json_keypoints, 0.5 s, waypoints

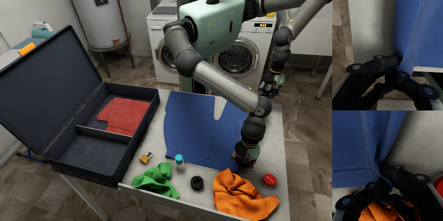R 660 -278 46, 0 -1 -100, 73 69 -1, 0, tips 0 -9 144, 23 -2 144, 0 9 149, -23 -10 140. L 444 88 96, 0 0 -100, -74 -68 0, 0, tips 0 8 144, 23 6 143, 0 -9 149, -23 8 142. Base. Camera 954 -711 853, -66 27 -70, 47 87 -10
{"right": {"points": [660.4, -276.1, 166.5, 653.0, -284.4, 46.6, 667.6, -270.7, 46.4], "thumb": [0.0, -8.5, 143.8], "index": [23.0, -2.5, 143.8], "middle": [0.0, 9.0, 148.6], "ring": [-23.0, -10.0, 140.4]}, "left": {"points": [444.1, 87.4, 216.2, 436.5, 81.0, 96.2, 451.3, 94.5, 96.2], "thumb": [0.0, 8.4, 144.0], "index": [23.0, 5.7, 142.7], "middle": [0.0, -9.2, 148.9], "ring": [-23.0, 7.6, 142.1]}, "base": [0.0, 0.0, 0.000]}

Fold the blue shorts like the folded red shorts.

{"right": {"points": [649.2, -285.5, 183.7, 644.2, -291.4, 63.5, 658.8, -277.7, 63.9], "thumb": [0.0, 13.3, 130.9], "index": [23.0, -9.4, 140.1], "middle": [0.0, -12.5, 139.3], "ring": [-23.0, -10.8, 139.8]}, "left": {"points": [415.6, 58.8, 267.2, 407.6, 52.5, 147.2, 422.3, 66.0, 147.2], "thumb": [0.0, -14.6, 130.2], "index": [23.0, 10.0, 139.8], "middle": [0.0, 12.4, 139.2], "ring": [-23.0, 10.7, 140.3]}, "base": [0.0, 0.1, 0.000]}
